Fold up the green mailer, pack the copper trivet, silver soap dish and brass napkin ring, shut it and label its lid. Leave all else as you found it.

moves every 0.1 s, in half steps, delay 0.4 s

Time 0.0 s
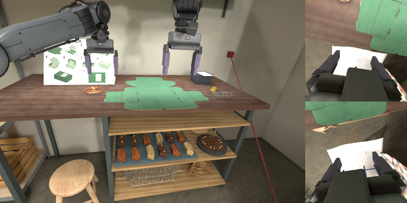C526 R525534377500600500598500518094e594450362 L451544401500600500598500518094e410517325

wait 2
Le489500506
hold
R498508498502496500460 L489504492504504497460e477504494
R493524493506484501460e498532490 L469512469509512494460e462516452
R485538484510474500460e497554480 L445520448515518492460
R484546474512470498460e499552480 L435524436519522491460
R484546478514468498463e498534486 L430526432521526493460
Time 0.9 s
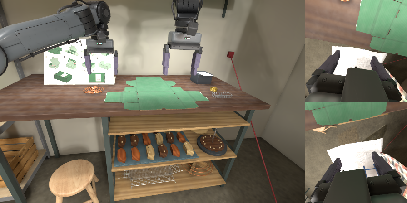C526 R525534377500600500598500518094e594450362 L450544401500600500598500519094e408517326

R485548480516466497500e498524486 L426528433521530494500
R482550479516464497500e499522482 L426528431518532499500
R480550479514464498500e500518478 L428528431515534504500
R481548481513466496500 L431528436513534506500
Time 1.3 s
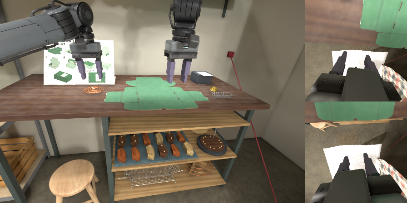C526 R522542373500600508593497538030e593461358 L438548390507599512600492503054e397521301

R481544481513468494500 L438526443510534509500
R481542481511468494500 L445524448506532509500
R479538485509470494500 L452520455502530510500
R482532487509472494500 L459518460500528510500
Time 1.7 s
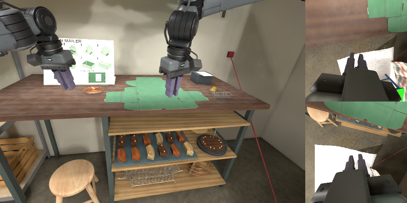C526 R519552369499599517581491558014e593464355 L424554376512597522598492480014e396518278

R478530487509472494500 L458516466500528512500
R475532486507470493500 L457518462498530512500
R471534484507466491500e474548504 L455520459496532513500
R469532485504464489500 L455520459494534513500
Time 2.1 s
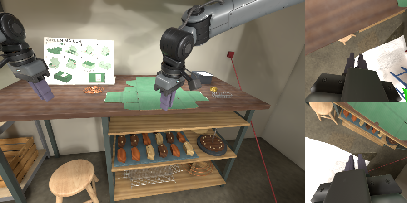C526 R515562365499597525565482574014e593468350 L412559364512597523590499457014e409510261

R469530485502464486500 L455520459492536513500
R464526490500464486500 L457518462492534513500
R460520488496466487500 L460516464492534513500
R462512488492470487500 L464514467492530511500
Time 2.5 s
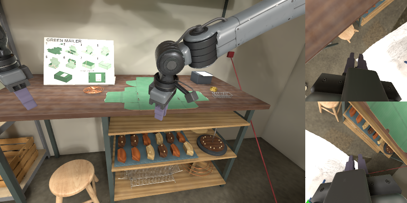C526 R510569361498596529545475586014e590475349 L402563356508598520578506437014e418505257

R466506489490476489500 L471514474491526510500
R472502490488478490500 L476512476491524508500
R470500493486480490500 L474512476493522507500
R473498494486480490500 L476512476493522507500
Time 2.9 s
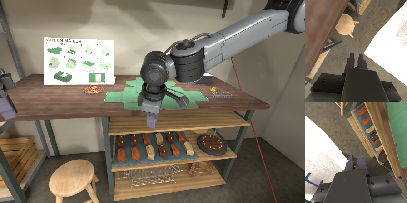C526 R502575358501596528517472594014e582485352 L393567348502599512557509418014e418504255

R471496495484480490500 L471512474491526510500
R465490498480480491500e421554389 L469514473489530510500
R463490496478478491500e408548410 L467514471487530510500
R471492497483482495500e429532447 L476510476491522508500
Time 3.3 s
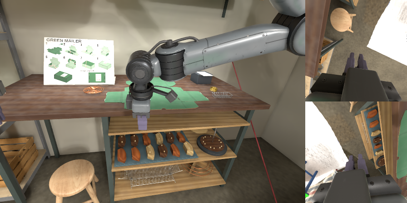C526 R494576355505598518496482598014e575499326 L386570341497600506538506408014e413504253

R484494503491490497500 L486506488494512503500
R496496503 L497504496498506500500
hold
R498500500500500500500
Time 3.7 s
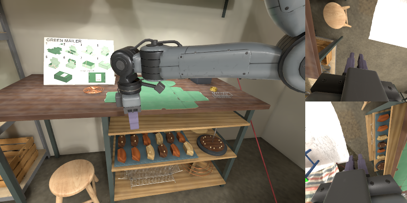C526 R487574354509599504479498598014e558509306 L379573335491600499517501401014e403503250

hold
hold
R502498502
R500492500e497494496 L500492500e495492497
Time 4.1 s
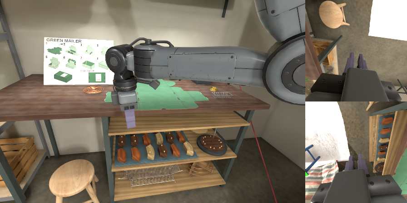C526 R485574354510599502476500597014e556510305 L378574334490599498513500401014e403503250

R500480500e497482496 L500480500e495480497
R500468500e498468500 L500468500e496468499
R500458500e500460500 L500458500e502460502
R500448500e498458498 L500448500e512458502
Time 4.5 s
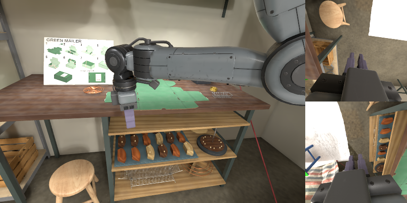C526 R485574354510599502476500597014e556510305 L378574334490599498513500401014e403503250

R500452500e500460498 L500452500e508460501
R500460500e500462500 L500460500e500462500
R500462500e500462500 L498462500e498462500
R500462500e500460500 L500460500e500462502
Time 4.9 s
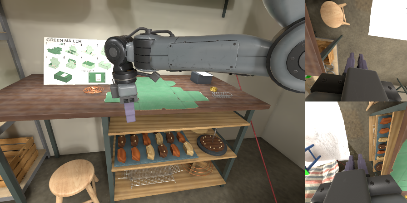C526 R485567354510599502476500597014e556504305 L378567334490599498513500401014e403496249

R500462500e500460500 L500460500e498460500
R500462500e500460500 L500462500e496460501
R500460500e500460500 L500462500e498460500
R500460500e500460500 L500460500e498460500
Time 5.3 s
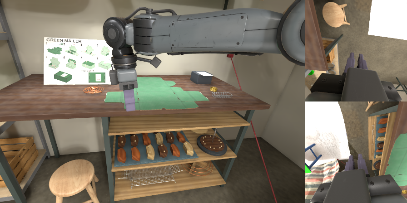C526 R485557354510599502476500597014e556495304 L378557334490599498513500401014e405488250

R500460500e500460500 L500460500e500460500
R500462500e500460500 L500462500e498460500
R500468500e500460502 L500468500e490460500
R500482500e501468504 L500480500e484468499
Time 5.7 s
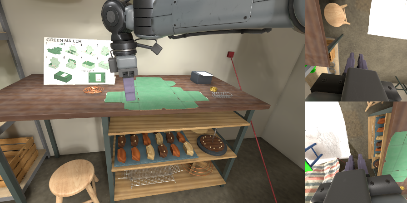C526 R485548354510599502476500597014e555486304 L378548334490599498513500401014e404479250

R500494500e501486504
L500500500
hold
hold
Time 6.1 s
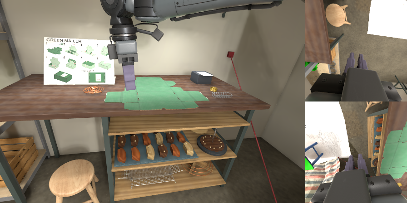C526 R485540354510599502476500597014e555477304 L379540334490599498513500401014e404470250

hold
B501499500
B503494500
B508487499
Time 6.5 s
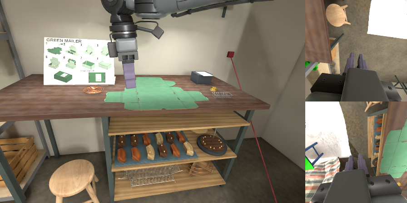C526 R485539354510599502476500597014e556475305 L378539334490599498513500401014e402468250

B513478499
B517471499
B521464499
B525458499
B528453498
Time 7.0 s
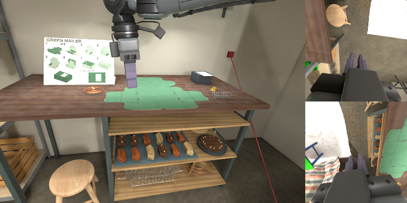C526 R489539357510599502477500597014e560475309 L382539337490599498513500401014e407468254

B531449498
B532445498
B534443498
B534442498
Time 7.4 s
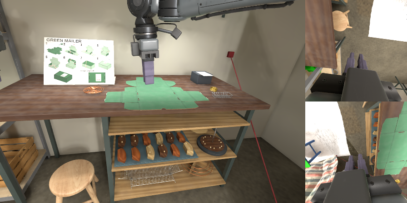C526 R501539367510599502477500597014e571475318 L394539348490599498513500401014e418468263

B535441498
B534442498
B533444498
B531448498
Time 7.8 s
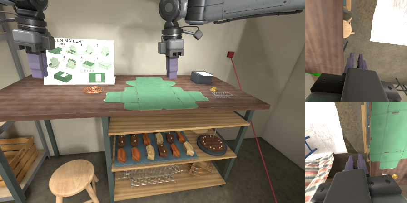C526 R523539386510599502477500597014e592475336 L416539367490599498512500401014e439468282

B529452498
B526456498
B523462499
B519468499
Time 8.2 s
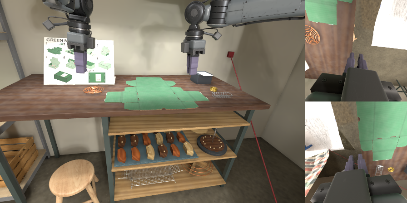C526 R546539405510599502478500598014e615475354 L439539387490599499511500401014e461468302

B514475499
B510483499
B506491500
hold
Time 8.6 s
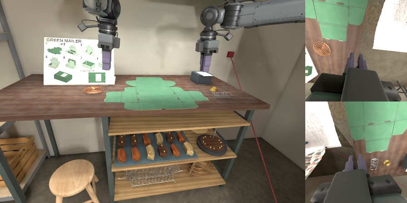C526 R564539420510599502479500598014e632475369 L456539402490599499511500401014e478468317

hold
hold
hold
hold
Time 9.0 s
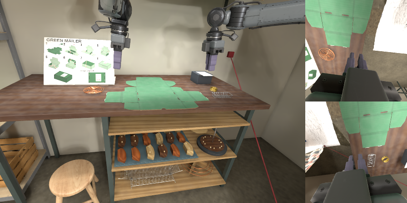C526 R571539426510599502479500598014e640475375 L464539409490599499511500401014e485468323

hold
R498548498 L502548502
R496594499 L502594502
R494610499 L498610498
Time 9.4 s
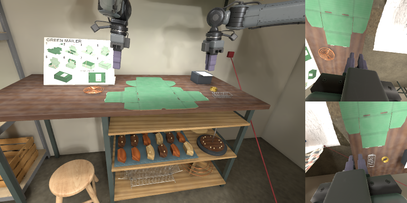C526 R571539426510599502479500598014e640475375 L463539408490599499511500401014e485468323

R494610499 L502612498e425508532
R498610498 L502612498
R496604499 L502604500
R495580497 L500578500
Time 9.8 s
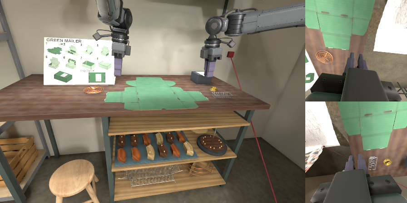C526 R570549426510599502479500598014e640476379 L464549409490599498511499401014e473468324

R496552499 L502552500
R498536498 L504536499
R496528499 L502530500
R496522499 L504522499
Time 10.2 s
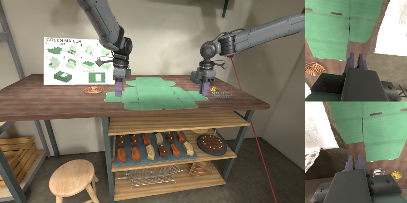C526 R569573425511599502479500598014e637479389 L464573408490599498511499401014e460472333

R494516499 L509514502
R483506497 L519508505
R473502497502500502500 L525502503502500500500
R473500497515500503500 L518498501516502501500
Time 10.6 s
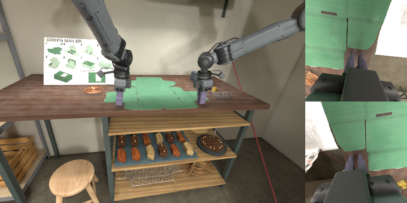C526 R568583425510599502479500598014e633481392 L464583408490599498511500401014e460474337

R483496495528500507500 L516496499529500503500
R483494495524506510500 L516492497522494500500
R483490495512512510500 L516490497511490496500
R479478496503506514500 L519478503506494489500
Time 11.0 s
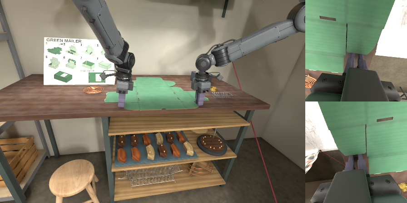C526 R566585425511599503479500598014e631482393 L467585409489599499511500401014e460475339

R475464495497498519500 L525466505505502483500
R466456494496496521500 L534460506502506479500e513486471
R456456492494496521500 L542460506500506480500
R443464490489496518500 L554466508496504480500
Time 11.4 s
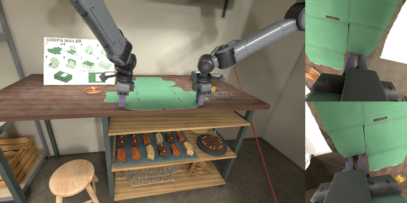C526 R566584425510598517484484597014e635480400 L467583408486598513516515402014e456471334

R433472488485498517500 L563476509490502481500
R433484488482500514500 L563486511486502482500
R435496490481500510500 L565494512487502484500
R433510490486498511500 L569508509491500483500
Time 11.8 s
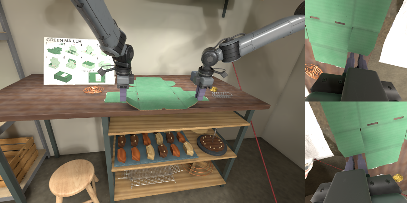C526 R563575424499599515484485598014e640478396 L470575409497599514516515402014e457468329

R433520490490498514500 L565520508493500483500
R447530490494500513500e454512492 L554532508497500486500e535520526
R460538495496500511500 L540540509500500490500
R477534496 L523534504
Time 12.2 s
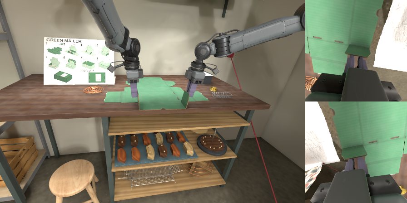C526 R547572421488599501484497599014e628483388 L486572412511599505515503401014e469474333

R490524500500500502500 L511524502
R496518499 L504518499
R498516498 L502516500
L500510500
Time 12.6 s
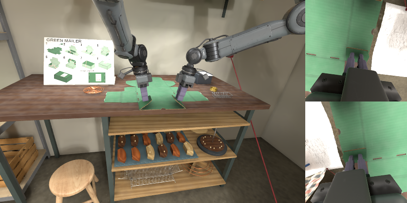C526 R537578420480598497484500599014e620484387 L496578413520598503516500401014e473477337

R502496500 L498496498
R514458499501500496500 L487456494501500504500
R527416501502500491500 L474416493500502508500
R535404514502498489500 L464404503498502511500e510482466
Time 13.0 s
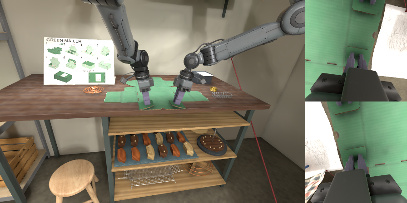C526 R535583420479598497484500599014e618485388 L498582414520598503516500401014e473478340

R542414537502498487500 L451414523498502511500e528496489
R543442569502498487500 L439442552498502511500e536518528
R540470592502498487500 L431470576498502513500e530534564
R536486605502498487500 L431486590498502513500
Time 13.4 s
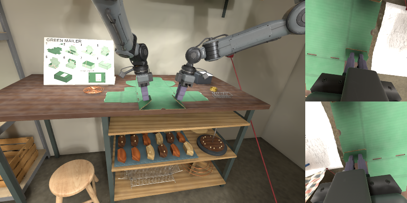C526 R539571420483599498484499599014e625483385 L494571412516599503515500401014e473475333

R536494607502498489500 L434494592498502513500
R534500608502498489500 L431500590498502511500
R534506606502498487500 L433506590498502511500
R529522602502498487500 L441522588498502513500
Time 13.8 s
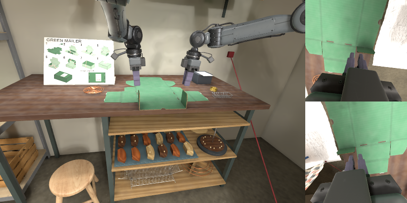C526 R548560436492600499482499598014e619484385 L481560425508600502513501401014e479480344

R526542597502498489500 L446542583498502513500
R520562588502498489500 L451562574498502511500
R518570574502500489500 L460570567500502510500
R514556552502500491500 L470556546500500508500
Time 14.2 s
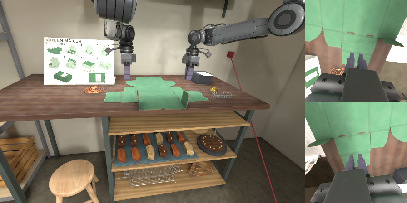C526 R555561459501600500480500598014e612486398 L466561445500600500512500401014e471485364

R507534529 L482534524501500506500
R504516509 L495516507
hold
R500500500
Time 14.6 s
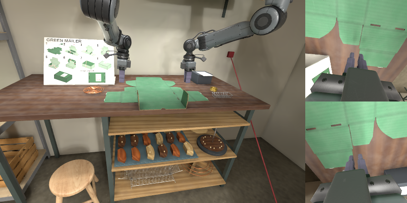C526 R559572476508600501479501598014e609484414 L457572460492600498511499401014e460484379

hold
R498502500 L500502500
R498512498 L500514500
R496524499 L502524502
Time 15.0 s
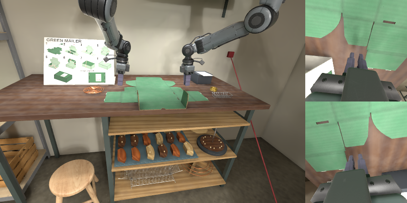C526 R560577480510599502479500598014e608483419 L455577463490599499511500401014e457483385

R496528499500500498500 L502528502
R496526501 L502528500498500500500
R496522499 L502522502
R491516498 L509516502
R481508497 L519508503
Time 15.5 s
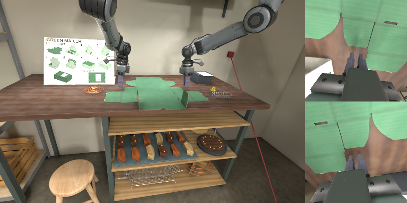C526 R560580480510600502479500598014e607483420 L455580463490599499511500401014e457482386

R473502495502500502500 L527502503504502499500
R479500494517498503500 L523500502516502501500
R484496493528500507500 L516496499529500501500
R484494491522506508500 L518494497524494500500
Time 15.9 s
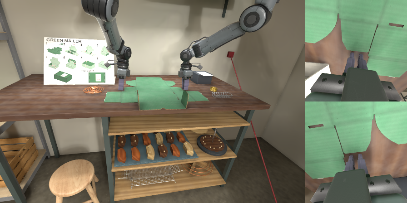C526 R559585480511599502479501598014e604482423 L456585463489599498511499401013e458482389

R484490491510510508500 L518490497511490496500
R479478496503504514500 L519478505506496489500
R473464497499496518500 L525466505505502481500e518506474
R464458494496494521500 L534460506502506479500
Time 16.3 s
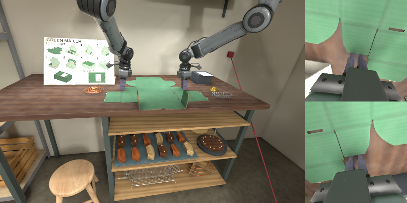C526 R557584480510598515481487597014e609483420 L457584463486598511512512402014e455482381

R456458492494496521500 L544462506500506480500
R443464490491496518500 L554468508496504480500
R433474488487496517500 L565478508490502481500
R435488488482498514500 L565488508487500484500
